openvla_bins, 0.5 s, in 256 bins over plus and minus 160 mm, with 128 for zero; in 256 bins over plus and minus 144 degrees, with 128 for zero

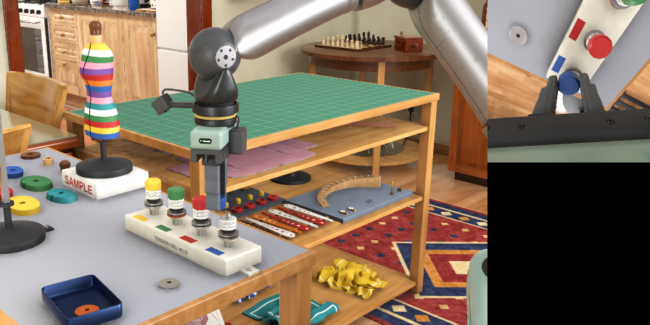R -42 56 1053, 0 96 29, 23 -28 93, 28. Base. Camera 465, 0 -96 -29

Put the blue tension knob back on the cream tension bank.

140 134 130 128 124 127 0 128 128 128
